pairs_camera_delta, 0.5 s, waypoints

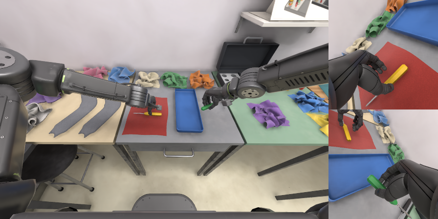R 199 -17 526, 1 66 75, -53 -63 56, 12, tips 13 26 104, 17 52 105, 2 51 105, -10 49 102, -23 48 92. L -63 4 592, 0 66 75, -20 74 -64, 34, tips 13 -16 105, 18 -62 105, 3 -63 105, -11 -63 103, -23 -64 92. Base. Head 0 49. Camera 1268, 0 -66 -75

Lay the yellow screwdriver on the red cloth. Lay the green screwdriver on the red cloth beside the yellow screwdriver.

R: position x=+0 y=+0 z=+0 grip=-12 thumb thumb_x=+0 thumb_y=+21 thumb_z=-8 index index_x=+0 index_y=-11 index_z=-4 middle middle_x=+1 middle_y=-6 middle_z=-2 ring ring_x=+0 ring_y=-2 ring_z=-1 little little_x=+0 little_y=-1 little_z=+0 | L: position x=-76 y=-23 z=-51 rotation rx=-0.1 ry=+8.3 rz=+9.7 thumb thumb_x=+0 thumb_y=+1 thumb_z=+0 index index_x=+0 index_y=+0 index_z=+0 middle middle_x=+0 middle_y=+0 middle_z=+0 ring ring_x=+0 ring_y=+0 ring_z=+0 little little_x=+0 little_y=+0 little_z=+0 | base forward=+0 left=+0 turn_left=+0.0
